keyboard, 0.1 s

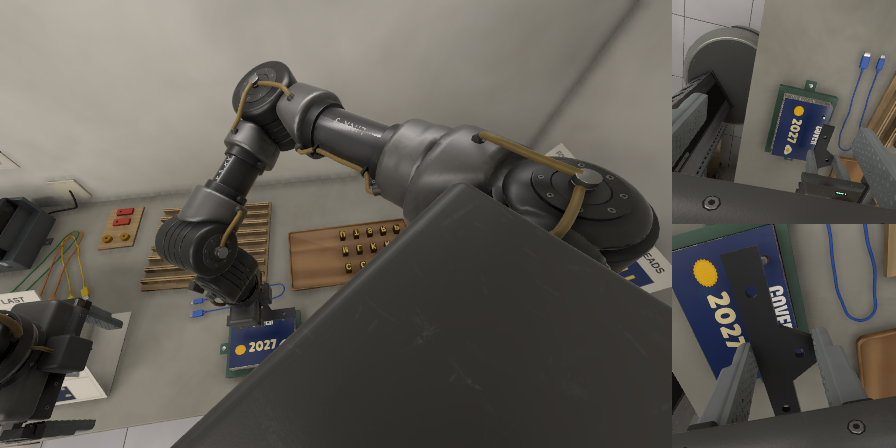R -171 620 186, 0 100 1, -13 -1 99, 42. L -319 417 46, 0 100 0, -14 0 99, 110. Base. Head -44 56. Camera 735, 0 83 56, 100 0 0

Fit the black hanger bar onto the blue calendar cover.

R> a3 f6 s2 x8
